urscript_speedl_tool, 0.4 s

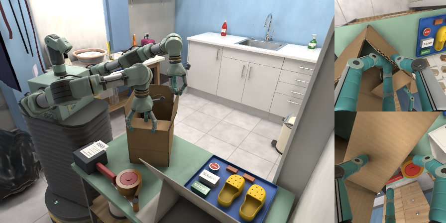R -97 535 796, 0 100 -1, -13 -1 -99, 90, tips 0 -53 147, 46 27 146, -46 27 146. L 61 464 994, 12 98 -18, 94 -17 -28, 5, tips 0 10 147, 10 -10 142, -1 -7 144. Base. Camera 1544, 1 50 87, 100 -1 0

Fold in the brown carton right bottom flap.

speedl(in_tool([-0.012, -0.012, 0.040, 0.71, 0.22, 0.01]), a=5) # right
rq_move(93) # right
set_thumb([0.000, 0.000, 0.000]) # right
set_index([0.000, 0.000, 0.000]) # right
set_middle([0.000, 0.000, 0.000]) # right
speedl(in_tool([0.000, 0.001, 0.001, 0.00, 0.00, 0.00]), a=5) # left
rq_move(255) # left
set_thumb([0.000, 0.000, 0.000]) # left
set_index([0.000, 0.000, 0.000]) # left
set_middle([0.000, 0.000, 0.000]) # left
set_base([0.000, 0.000, 0.000])
